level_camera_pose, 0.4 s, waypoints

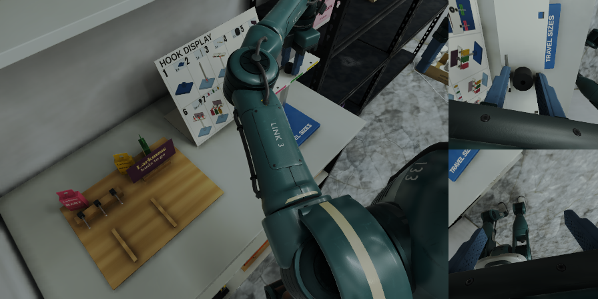R 468 380 500, 0 100 0, 96 0 28, 110. L 174 499 643, 0 100 0, 50 0 -87, 36. Base. Camera 756, -2 81 58, 100 2 0
R617595375500600500596500528110 L544625411500600500550500413036 B500500500

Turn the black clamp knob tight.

L544625411500600500549500413036
